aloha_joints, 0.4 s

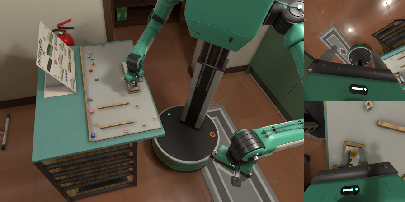R joints -35 22 4 118 -160 81 121, 252 -377 53, 1 -1 -100, 92 -40 1, 28. L joints 57 41 -61 93 66 -95 44, 629 246 303, 0 0 -100, 0 -100 0, 110. Torso joints 888. Base. Camera 1039 115 1063, -57 -26 -78, -48 87 6
[0.990, 0.720, -1.071, 1.620, 1.145, -1.665, 0.767, 1.00, -0.607, 0.390, 0.067, 2.053, -2.801, 1.420, 2.111, 0.26, 0.888, 0.000, 0.000, 0.000]

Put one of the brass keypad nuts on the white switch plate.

[0.989, 0.720, -1.071, 1.618, 1.145, -1.663, 0.765, 1.00, -0.591, 0.722, -0.174, 2.052, -2.684, 1.274, 1.512, 0.25, 0.889, 0.000, 0.000, 0.000]
